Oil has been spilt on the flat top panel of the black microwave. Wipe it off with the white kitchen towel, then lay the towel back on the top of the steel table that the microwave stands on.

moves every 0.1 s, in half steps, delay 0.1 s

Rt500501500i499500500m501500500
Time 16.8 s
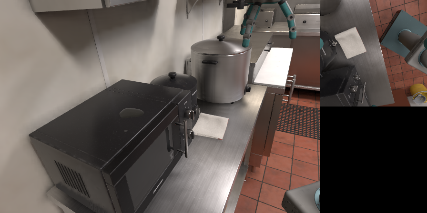C530 R586552444500600500523500403185t500394679i591553679m409553679e619525352

R489512503500502500500t500512500i490494500m510494500
R471534508500506500500
R455554513500510500500t500510499i491495499m509495499
R446566517500512500500t500507499i491495499m509495499
R441574519500516500500t500506500i490494500m510494500
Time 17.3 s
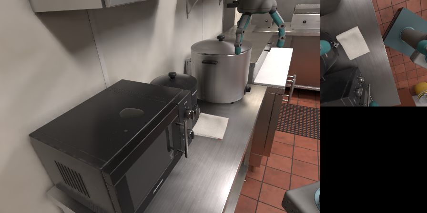C530 R579561446500600500518500402164t500408679i579546679m421546679e618525353

R438578520502520501500t500506500i490494500m510494500
R439580518501522503500t500506500i489494500m511494500
R442584517499524502500t500507500i490494500m510494500
R446588517500524500500t500508500i490494500m510494500
R450590515502524501500t500509500i491495500m509495500
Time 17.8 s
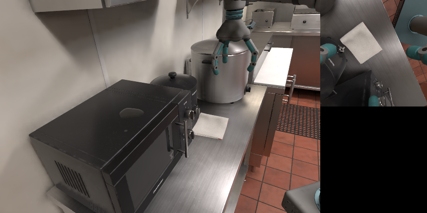C530 R562584452501600499497499400131t500419679i563536679m437536679e613527358

R454590515502524501500t500509500i496497500m504498500
R458594512501524503500t500509500i497498500m503498500
R465596511501522503500t500509500i498499500m502499500
R470598509502522501500t500501500i493497499m506496499
R474600507502520501500t500512499i481489497m519489497
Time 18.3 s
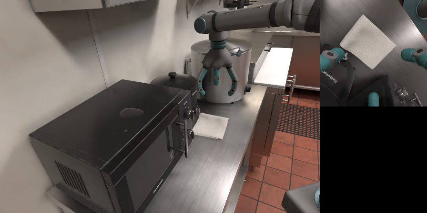C530 R551610455501600499474499403111t500433679i556532679m444532679e606530364

R479600505502516501500t500505500i495497500m506497500
R486596506502512501500t500501500i507503501m494504501
R491588504501508503500
R495578502501504503500
R497568501i502502500
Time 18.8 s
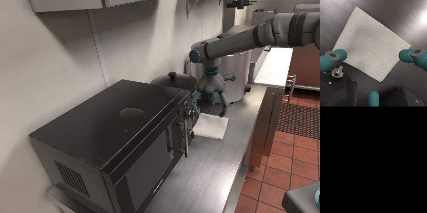C530 R546635456500600499463500407104t500437679i553530679m447531679e600534369

R498556499
R500544500
R500526500
R500510500
hold
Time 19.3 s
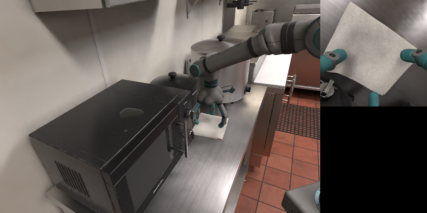C530 R546649457500600500463500407108t500436679i555532679m445532679e598537373

hold
hold
R502508501
R502522501498500499500
R501530498
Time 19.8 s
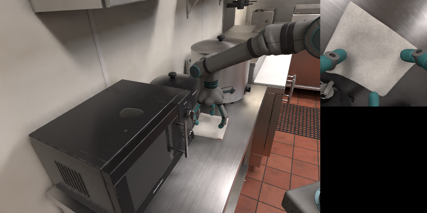C530 R546651457500600500463500407108t500436679i555532679m445532679e598537373

R500528500
R500522500
R500516500
R500510500
R501510498
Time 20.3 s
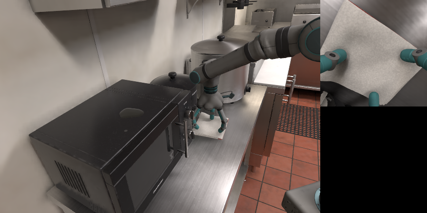C530 R546656457500600500463500407107t500436678i555532679m446532679e596539375

hold
hold
R501508498t500500501m499499501
Rt500501501i499499500m500498501
R501510498t500505500i496497500m504497500
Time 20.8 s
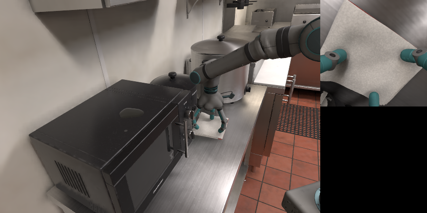C530 R546656457500600500463500407108t500436679i555532679m446532679e596539374

hold
Rt500505500i496497500m504497500
Rt500505500i496498500m504497500
Rt500505500i496498500
Rt500505500i496498500m504497500
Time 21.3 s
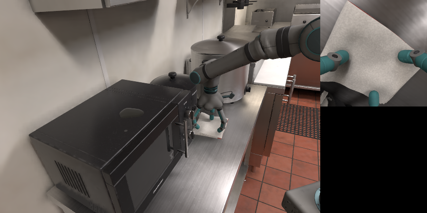C530 R546656457500600500463500407098t500441679i551529679m449530678e596539374

Rt500505500i496498500
Rt500505500i496498500m504497500
Rt500505500i496498500
Rt500507499i492495498m508495499
Rt500519495i476486492m524486493
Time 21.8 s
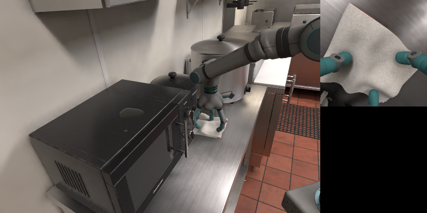C530 R546656457500600500463500407089t500446679i546527679m452528678e596539374

R501508498t500531489i463478483m538478484
R501506498t500531488i465480482m536479482
R500502500t500523492i476486488m525486488
R500504500t500514497i487493497m513492496
R500506500t500513497i488494497m512494497
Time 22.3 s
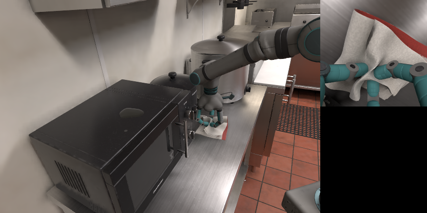C530 R546658457500600499463499407011t500479670i510505664m488506665e596539375

Rt500517493i485492494m516492493
Rt500522490i481490490m521489489
Rt500524489i479489488m523488487
Rt500526487i477488486m525487485
Rt500527485i476487484m526486482
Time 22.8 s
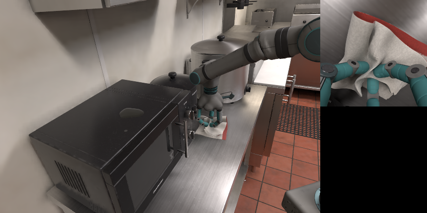C530 R546657457500600500463500407009t500481675i509505669m488506671e596539375

Rt500527484i476486483m527485481
Rt500527483i476485481m528485479
hold
hold
R501490498
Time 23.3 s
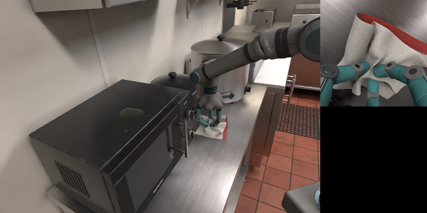C530 R545657457500600500463500407008t500482677i508505671m487506673e596539375

R502478496
R501460498i476486481
R500442500500502500500
R500422500500504500500
R500414500500506500500
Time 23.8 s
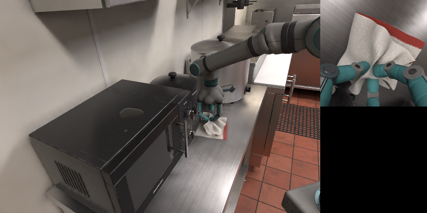C530 R546646457500600499462499408008t500482677i507504671m487506674e598537372

R499408502500516500500
R500408500498524499500
R500408500498528499500
R500410500498530499500
R500416500498526499500
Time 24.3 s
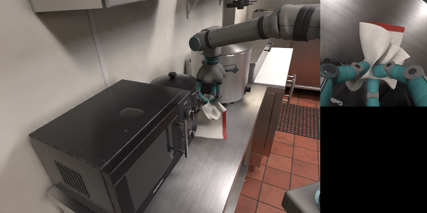C530 R546623457500600500447499416008t500482677i507504671m487506674e602533368

R500424500500522500500
R502434501500518500500
R499444502498512499500
R499468502498506499500
hold
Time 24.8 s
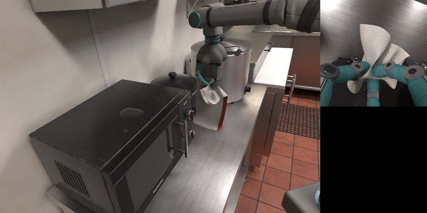C530 R546603457499600500431499428008t500482677i508504671m487506674e603532366

R500500500
hold
hold
hold
hold
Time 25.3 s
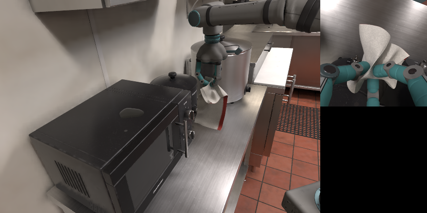C530 R546602457500600499430499428008t500482677i508504671m487506674e603532367

hold
hold
hold
hold
R511478492500504500500
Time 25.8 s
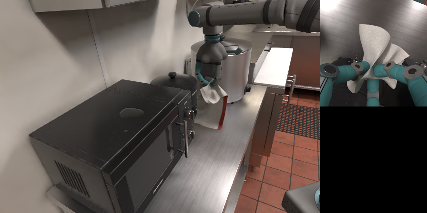C530 R546602457500600499430499428008t500482677i508504671m487506674e603532367

R523456485501506503500
R530438477501508507500
R534432468499510506500
R533422458500514509500
R527420448499516511500
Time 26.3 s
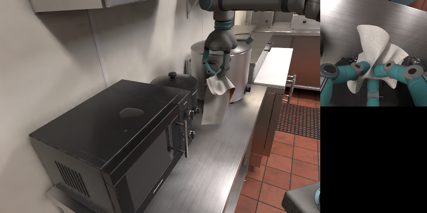C530 R553587451495600500425496434008t500482677i508504671m487507674e610528360

R516420438499518511500
R505430429498520512500
R496438421498520512500
R483446415497520514500
R471458413497522514500
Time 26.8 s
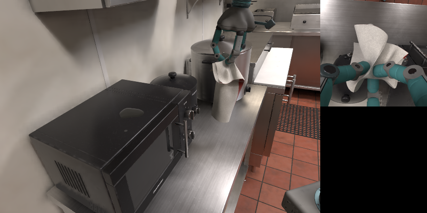C530 R554568431482598502415486449008t500482677i508504671m487507674e622525345

R465468412499522515500
R458478411499522515500
R453480413498524517500
R450484413498522517500
R451484412498522517500
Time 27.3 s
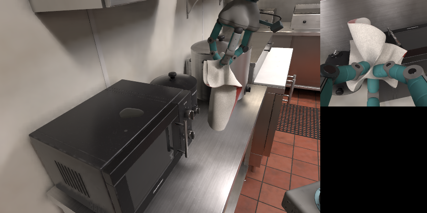C530 R542560407469595508409473469008t500482677i508504671m487507674e637526333

R448486413496522516500
R447486414499522515500
R443488419499520515500
R437488422499518515500
R428490431497518514500m529484477
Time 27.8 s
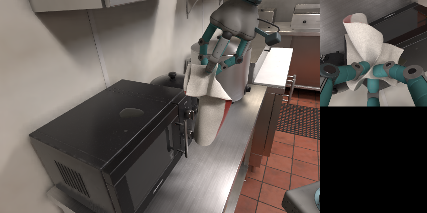C530 R527556383459590515409460489008t500482677i508503671m487507674e650528335

R419492440497516514500
R408496459498514512500
R402500481499514511500
R402506508500510509500
R404508529501506507500
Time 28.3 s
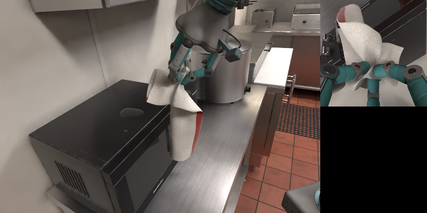C530 R502554372453585521413451503008t500482677i508503671m487507674e640526342

R408512547
R414516557
R419524562501500503500
R422534559
R427548554
